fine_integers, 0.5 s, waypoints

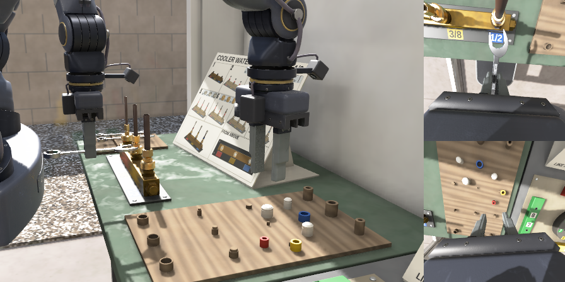R 500 -269 919, 0 0 -100, 26 -97 0, 36. L 267 34 886, 0 0 -100, -1 -100 0, 10. Base. Camera 195 -843 1131, 34 91 -26, 94 -35 1
49958,-26857,91906,-31146,-4071,-36,3594,26741,3380,88577,-31375,151,57,1009,0,0,0

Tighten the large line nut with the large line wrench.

49966,-26828,91878,-31152,-4074,-25,3594,28282,2998,87301,-31424,137,56,0,-1,-12,-2
